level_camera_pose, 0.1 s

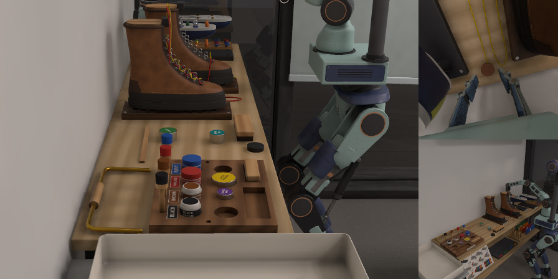R -235 604 2385, -11 99 0, 1 0 -100, 59. Base. Camera 687, 0 37 93, 100 -1 0
R441651846489599500501500400059 B500500500

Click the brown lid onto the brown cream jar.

R441653847
